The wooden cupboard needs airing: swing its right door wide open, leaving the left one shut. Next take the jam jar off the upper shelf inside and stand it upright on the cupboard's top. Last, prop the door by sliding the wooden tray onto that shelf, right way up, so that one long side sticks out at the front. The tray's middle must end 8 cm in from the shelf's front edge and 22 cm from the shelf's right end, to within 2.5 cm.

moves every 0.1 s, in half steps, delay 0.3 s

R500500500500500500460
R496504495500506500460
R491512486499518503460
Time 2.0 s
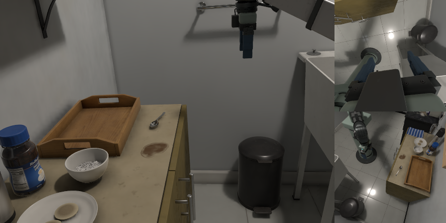C524 R562564494500600500512500599094e575515475

R482524472497534503500
R473534458495552504460
R467542446494566506466
R462550439494576508500
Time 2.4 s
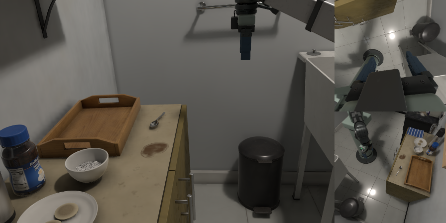C524 R561566492499600499522501598083e575516474

R460552438494578508500
R457552436492582509500
R458552438492580507500
R460552438490580508500
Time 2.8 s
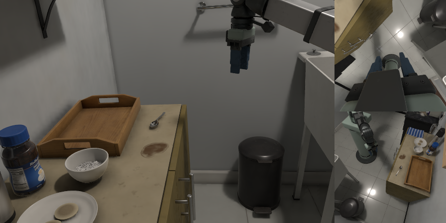C524 R553576480493600497567506574047e572524465

R459552436490580508500
R459552436490582508500
R457552436488582508500
R458552438486580509500
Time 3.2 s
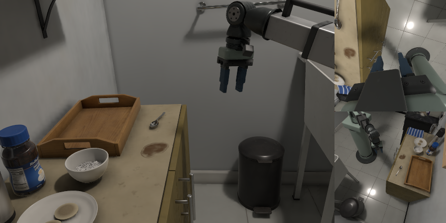C524 R544587467486599497596514523044e569535452

R459552436484582510500
R459552436482582510500
R459552436480580511500
R458552438480578511500
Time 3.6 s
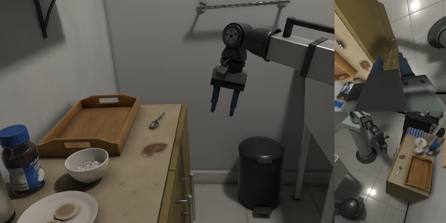C524 R535599453479598499591519463044e565545438

R458552438480578511500
R460550438479578511500
R463548441479574511500
R465542446480568511500
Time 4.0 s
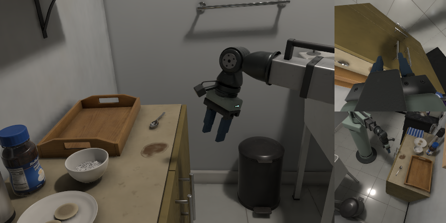C524 R526610439471596500552516416044e562556425

R471534459484554510500
R482524472490536508500
R490514484495520504500
R496504493498508501500
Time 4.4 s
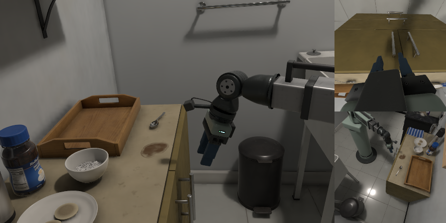C524 R518620427465593503501504400044e559566413

hold
hold
R500502500498500501492
R494514502
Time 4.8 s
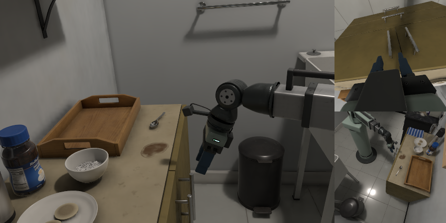C524 R516623424463593505488500401044e558570408

R489530504500500500500
R480550505
R474564505
R472572503
R472568503
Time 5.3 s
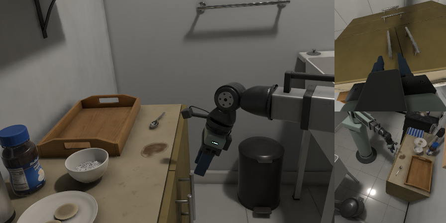C524 R514626424463593504488500401036e557572409

R478554503
R484538503
R494520502
R498506501
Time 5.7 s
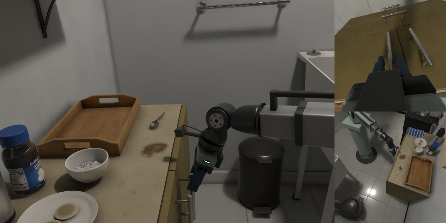C524 R509640425463593504488500401036e551584410

hold
R500498500500500500464
hold
hold
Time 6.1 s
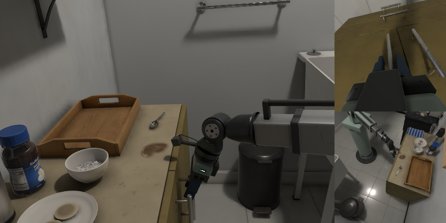C524 R506646426463593504488500401036e549589411

hold
hold
hold
hold
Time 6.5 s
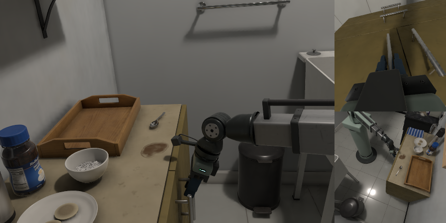C524 R507646426463593504488500401020e549589411

hold
R507500502500498500500
R520500502500494500500
R540500501500488500500
R564500502500484500500
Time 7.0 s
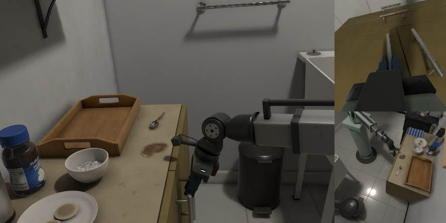C524 R507646425463593504488500401016e549589410

R585500507500478500500
R599500513500472500500
R610500518500470500500
R612500525499468498500
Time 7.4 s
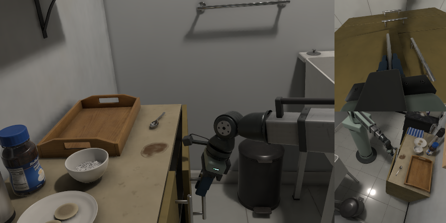C524 R517646425463593501498500400017e557589411

R610500530499468498500
R605500536500468500500
R601500544500470500500
R601500548499470498500
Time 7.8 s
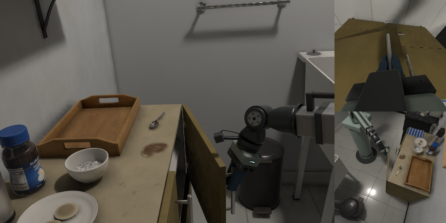C524 R540646429463593493521501402016e577588416

R597500556499468498500
R595500561499468498500
R590500567499468498500
R585500570499468498500
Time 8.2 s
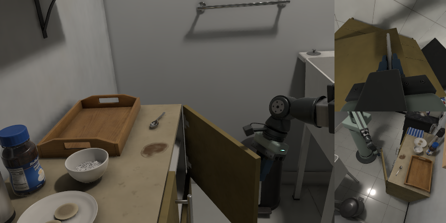C524 R562646438466593484543500410016e595588426

R581500576499468498500
R578500581499468498500
R573500585501468497500
R569500591501468497500
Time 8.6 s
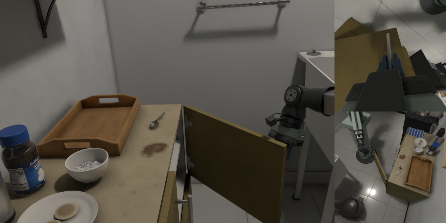C524 R581646452470592476563500423016e608588442

R561500593500468500500
R557500599500468500500
R550500599499470498500
R546502605501468497500
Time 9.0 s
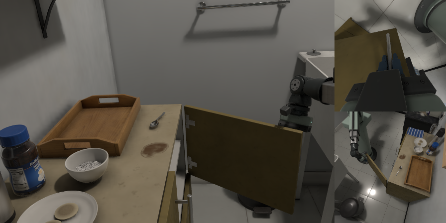C524 R596646470477593470580500440016e617589461

R538502605502468499500
R533502611500468500500
R527502611499468498500
R521502613499468498500
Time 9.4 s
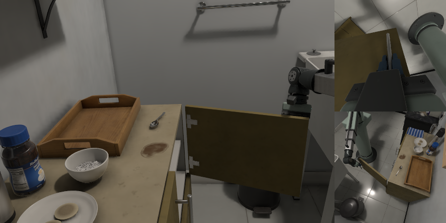C524 R607646492485593466592500460016e622589484

R513502612502468499500
R506502612502468499500
R502502605500470500500
R498500594500474500500
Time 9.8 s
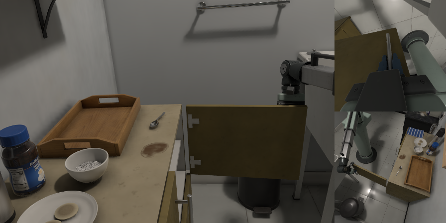C524 R612646515493593463598500482017e622590509

R495502571500480500500
R496502550500486500500
R498502530502492499500
hold
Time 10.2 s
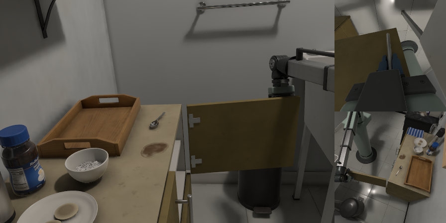C524 R612646536501593462600500503017e618590532

hold
R502500499500500500500
hold
R502500499500500500514
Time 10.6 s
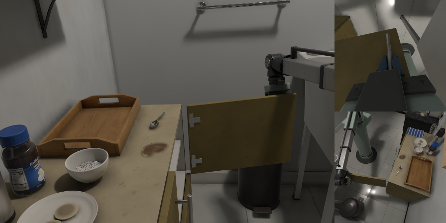C524 R612646541503593463600500508016e616590539

hold
hold
hold
hold
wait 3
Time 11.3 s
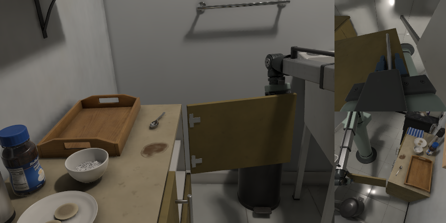C524 R612646541503593463600500508031e616590539

R499484503502500499516
R499460503504500501500
R499430504507500502500
R499406509509500501500
R495388510513498502500
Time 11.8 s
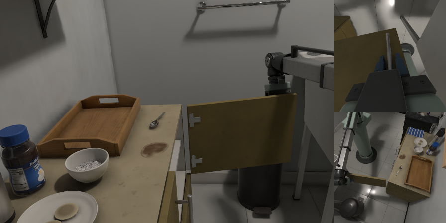C524 R612644542503593463600500508030e616589538

R489384504516494503540
R473404490520484508540
R454436476524472515539
R428468457532456521500
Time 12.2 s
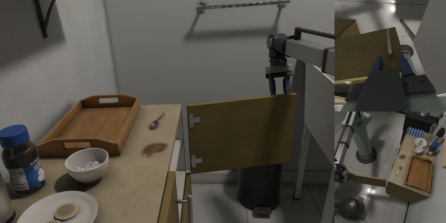C524 R611622543502596472600500510050e616571536

R411496444536446526500
R400508435537440530500
R397514432537440530500
R394518430537442530500
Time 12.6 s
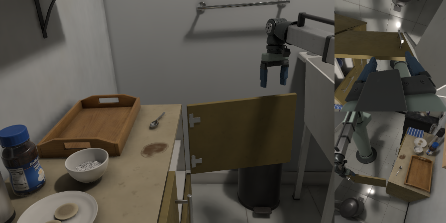C524 R599610537495600492593508535086e611555521

R390520425538444531500
R394524424535450535500
R395528420531456536500
R397530421525464538500
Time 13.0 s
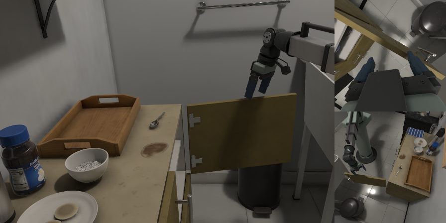C524 R577613522472595512566510574094e603559495

R397536419524466538500
R403538421519474538500
R405540418515478539500
R407544418512482542500
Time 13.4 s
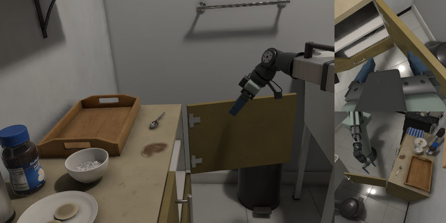C524 R554620505444580519538504592094e598571473

R409546419510484543500
R415542423509486539500
R424538431508486535500
R445528449505490526500
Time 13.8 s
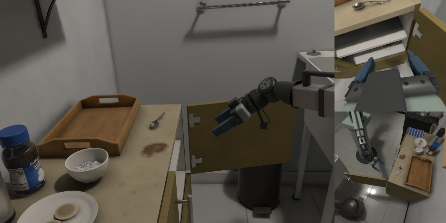C524 R533628487421558517522502597094e593588458

R463520466504494518500
R482512483501496508500
R494504496
hold
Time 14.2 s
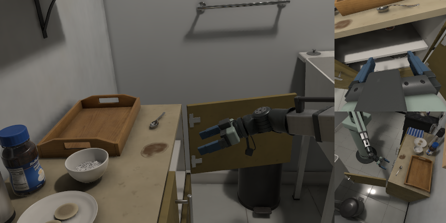C524 R519635474408538513514500599094e587605448

hold
R491500505494500506500
R479500511486502513500
R464500519475506519500
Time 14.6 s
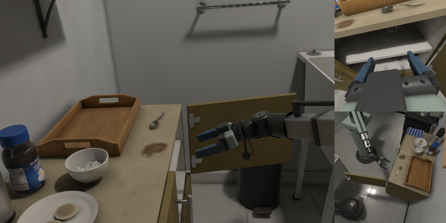C524 R518636473408536512513500599094e585608447

R453500522465506527500
R441498531458508533500
R436498534455508536500
R432498531457508536500
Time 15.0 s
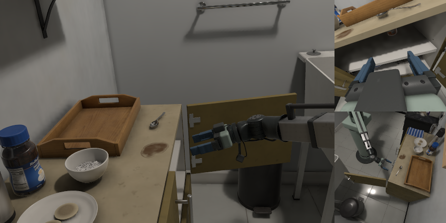C524 R512636476404527510514516598094e582612450

R430498530463508529500
R420500525475506519500
R409500518487502511500
R408498514
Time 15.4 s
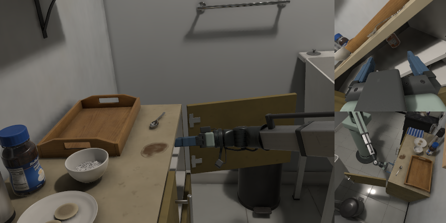C524 R498635483401505511511549586094e571623458

R413500511
R433500508
R455500505
R480498503
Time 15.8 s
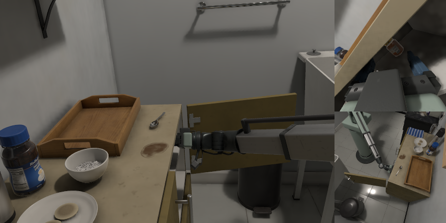C524 R478635487401499512509557581094e554628462

hold
hold
hold
R485502501
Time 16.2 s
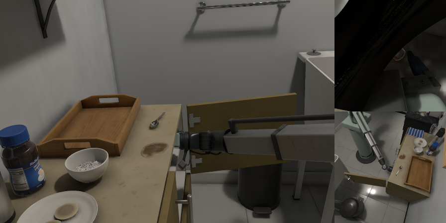C524 R470635488401499512509557582094e544628464

R467502503
R447500505
R433500508
R424502511
R419502511
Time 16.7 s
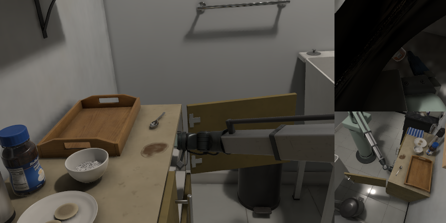C524 R467635488401499512509557582094e541628464

R425500509
R433500508
R443500507
R454500507
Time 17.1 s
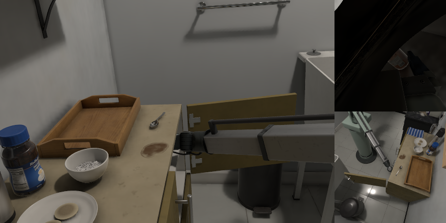C524 R451636490401499512509557582094e526629467

R461498505
R469500502
R481500500
hold
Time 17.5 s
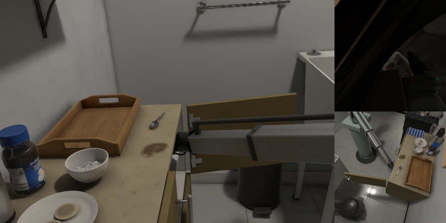C524 R438636492401499512509557582094e514629469

hold
R503500501500500500484
hold
R500500500
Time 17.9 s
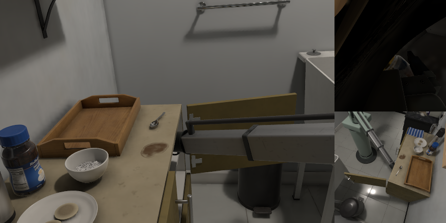C524 R434635492401499512509557582094e509629470

hold
hold
hold
hold
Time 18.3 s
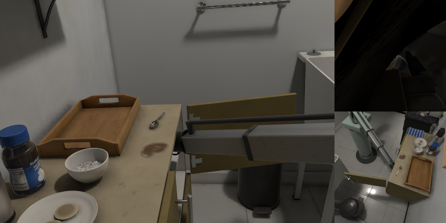C524 R434635492401499512509557582085e510629470

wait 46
R509502490
R521502480
R537502464498500501500
R550502454
R559502444
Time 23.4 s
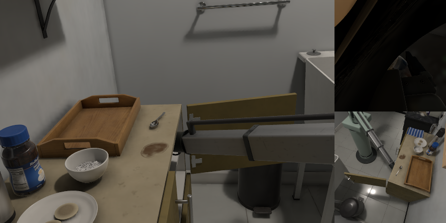C524 R435635491401498512509557582084e510629469

R562502441
R565502438
R565502438
R565502436
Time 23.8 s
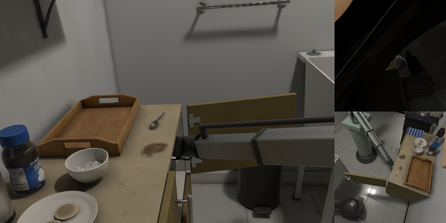C524 R446635481401498512509557582084e519629461

R565502438
R561502443
R554502448
R541502459
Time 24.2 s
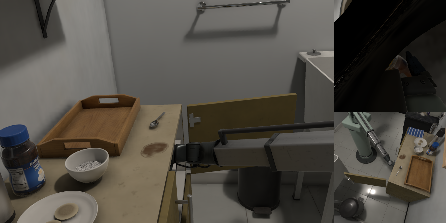C524 R459635468401498512509557582084e533628448

R530502471
R516502484
hold
hold
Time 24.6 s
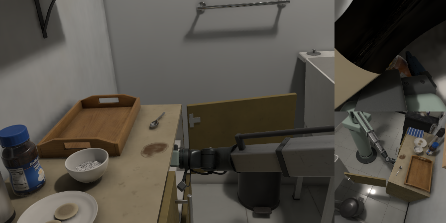C524 R469635458401498512509557582084e544627438

R500502500497500499504
hold
R501502497
hold
hold
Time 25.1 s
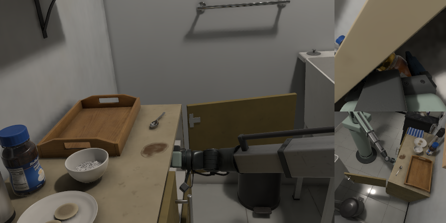C524 R470635457401498512509557582084e546627436

hold
hold
hold
R500500500500500500500
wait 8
R500500500500500500510
hold
hold
hold
hold
hold
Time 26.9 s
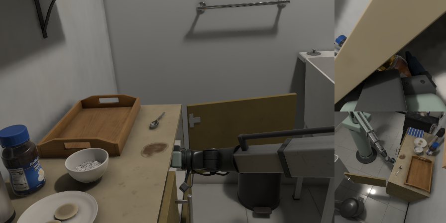C524 R470635457401498512509556582084e546627436

R500500500502500499500
R499502498508500497500
R499504496513500496500
R496504495523500494500
R496502495532500494500
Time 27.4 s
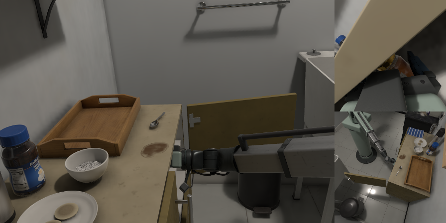C524 R470635457401498512509556582094e546627436

R494502496533500493500
R494504496533500491500
R494510496532498487500
R494518496528498484500
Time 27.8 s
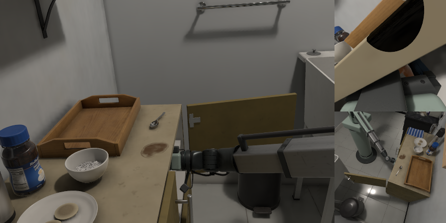C524 R470636456401500512511541590094e545627435

R495532497521498476500
R496542499516498471500
R496546501514496468500
R496544501512496468500
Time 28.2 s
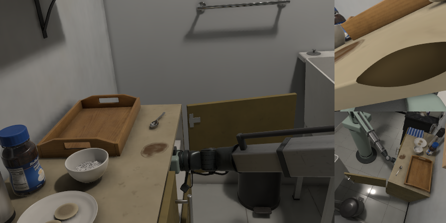C524 R468638455401507512513518598094e544625434

R496536501509498476500
R498526501507500483500
hold
R500502500
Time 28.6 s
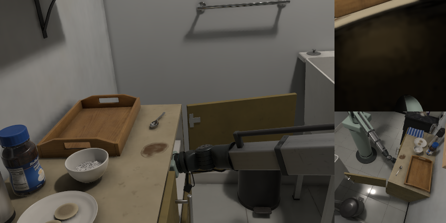C524 R467647455404527511512504599094e541623435

hold
R500500500500500500460
R500500500500500500460
R500500500500500500460
hold
R500500500500500500460
